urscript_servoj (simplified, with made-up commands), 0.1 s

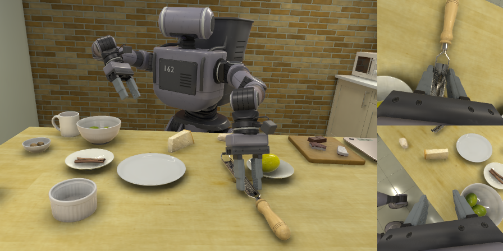R joints 102 10 -88 68 -62 64 -44, 518 75 140, 5 62 -78, 98 10 14, 56. L joints 84 41 -61 28 -126 75 32, 623 585 19, 31 30 -90, 72 -69 2, 32. Torso joints 232. Camera 1197 787 362, -79 -53 -32, -57 82 5
right: servoj([1.7809, 0.1819, -1.5431, 1.1792, -1.0792, 1.1132, -0.7626])
right: rq_move(103)
left: servoj([1.4600, 0.7079, -1.0733, 0.4909, -2.2040, 1.3056, 0.5638])
left: rq_move(168)
set_torso([0.232])

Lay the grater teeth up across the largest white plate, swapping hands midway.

left: rq_move(196)
